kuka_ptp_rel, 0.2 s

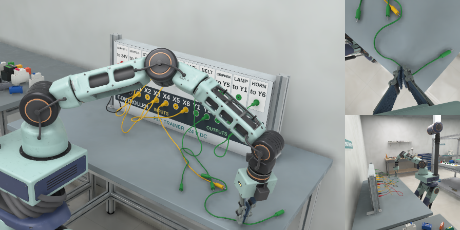R joints 55 65 -36 64 46 72 -147, 261 -559 33, 14 18 -97, 78 -62 0, 2. Torso joints 348. Base. Camera -715 -863 796, 79 46 -41, 52 -85 6

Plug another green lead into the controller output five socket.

PTP_REL {A1 0.00, A2 -0.10, A3 0.07, A4 0.26, A5 0.06, A6 -0.06, A7 -0.07}
GRIP(0.1)
